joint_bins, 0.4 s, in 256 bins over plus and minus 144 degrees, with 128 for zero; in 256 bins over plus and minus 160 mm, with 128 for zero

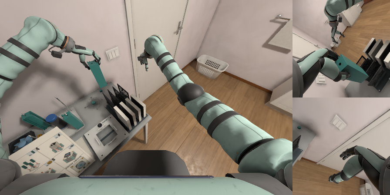R joints 70 0 -11 48 43 -86 31, 645 14 305, 0 -1 -100, 92 40 0, 64, tips 13 1 104, 18 77 106, 4 78 105. L joints 59 66 -37 86 125 -88 -2, 526 277 388, 0 0 -100, -54 84 0, 33, tips 13 -17 104, 16 -62 105, 4 -62 105. Torso joints 386. Base. Head 0 52. Camera 78 3 706, 61 0 -79, 0 -100 0

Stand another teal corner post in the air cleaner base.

129 128 128 126 128 129 127 203 128 128 128 128 128 128 128 128 128 129 127 127 127 127 128 128 57 128 128 128 128 128 128 128 128 128 128 76 175 131 128 128
